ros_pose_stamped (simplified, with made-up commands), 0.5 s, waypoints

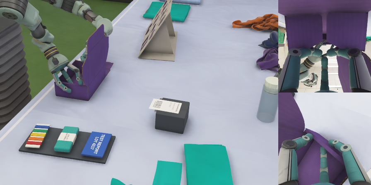R 546 -109 854, 63 -26 -74, -77 -9 -63, 32, tips 0 -44 149, 12 13 150, -10 3 146. L 540 79 883, -4 -92 -38, 88 15 -45, 14, tips 0 15 133, 13 -8 133, -13 -7 132. Base. Camera 1156 -1378 1656, -21 83 -51, 97 26 3
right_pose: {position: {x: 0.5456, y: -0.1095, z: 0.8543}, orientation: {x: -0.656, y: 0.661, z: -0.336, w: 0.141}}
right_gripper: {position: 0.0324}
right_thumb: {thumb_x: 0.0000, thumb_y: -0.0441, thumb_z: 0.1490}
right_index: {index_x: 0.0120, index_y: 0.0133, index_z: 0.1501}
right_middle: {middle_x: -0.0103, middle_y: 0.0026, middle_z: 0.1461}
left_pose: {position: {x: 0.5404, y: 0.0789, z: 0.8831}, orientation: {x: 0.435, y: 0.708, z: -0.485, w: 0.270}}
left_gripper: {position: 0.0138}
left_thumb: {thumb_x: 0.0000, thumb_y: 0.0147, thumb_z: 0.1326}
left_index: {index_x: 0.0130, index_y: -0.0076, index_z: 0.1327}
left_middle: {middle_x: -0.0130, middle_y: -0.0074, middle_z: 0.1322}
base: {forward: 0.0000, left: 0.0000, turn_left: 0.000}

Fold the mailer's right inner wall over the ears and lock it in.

right_pose: {position: {x: 0.5441, y: -0.1140, z: 0.8551}, orientation: {x: -0.649, y: 0.673, z: -0.329, w: 0.131}}
right_gripper: {position: 0.0162}
right_thumb: {thumb_x: 0.0000, thumb_y: -0.0329, thumb_z: 0.1479}
right_index: {index_x: -0.0084, index_y: 0.0075, index_z: 0.1402}
right_middle: {middle_x: 0.0026, middle_y: -0.0013, middle_z: 0.1391}
left_pose: {position: {x: 0.5388, y: 0.0792, z: 0.8734}, orientation: {x: 0.432, y: 0.708, z: -0.490, w: 0.268}}
left_gripper: {position: 0.0203}
left_thumb: {thumb_x: 0.0000, thumb_y: 0.0178, thumb_z: 0.1338}
left_index: {index_x: 0.0197, index_y: -0.0068, index_z: 0.1350}
left_middle: {middle_x: -0.0132, middle_y: -0.0076, middle_z: 0.1324}
base: {forward: 0.0001, left: -0.0002, turn_left: 0.000}
